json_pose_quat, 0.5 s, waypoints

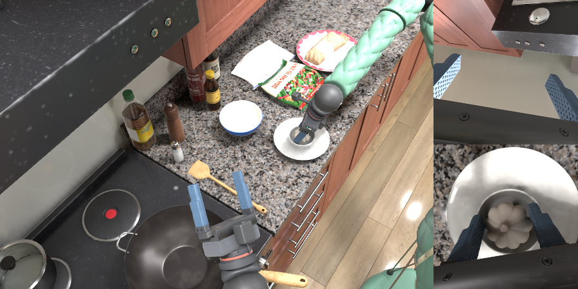R 600 -279 55, 36 -3 -93, -7 -100 0, 58. L 683 285 549, 43 -69 58, 43 72 54, 110. Camera 504 674 1212, 25 -57 -79, -95 -30 -8
{"right": {"position": [0.600, -0.279, 0.055], "rotation": [0.008, 0.983, -0.036, 0.181], "gripper": 0.058}, "left": {"position": [0.683, 0.285, 0.549], "rotation": [0.878, 0.351, 0.298, -0.127], "gripper": 0.110}}

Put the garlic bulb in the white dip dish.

{"right": {"position": [0.600, -0.278, 0.065], "gripper": 0.069}, "left": {"position": [0.684, 0.285, 0.549]}}
